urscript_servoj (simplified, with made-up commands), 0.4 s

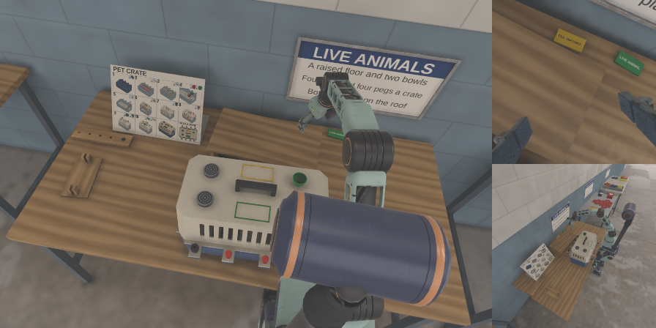R joints -15 35 -6 76 1 50 -29, 682 107 280, 31 1 -95, 59 -79 19, 117. Torso joints 314. Base. Camera -223 267 1192, 58 6 -81, 18 -98 5
servoj([-0.2540, 0.6177, -0.1121, 1.3330, 0.0248, 0.8781, -0.5044])
rq_move(38)
set_torso([0.314])
set_base([0.000, 0.000, 0.0000])

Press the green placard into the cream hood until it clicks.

servoj([-0.1971, 0.7681, -0.1726, 1.2531, 0.0881, 0.7129, -0.3272])
rq_move(33)
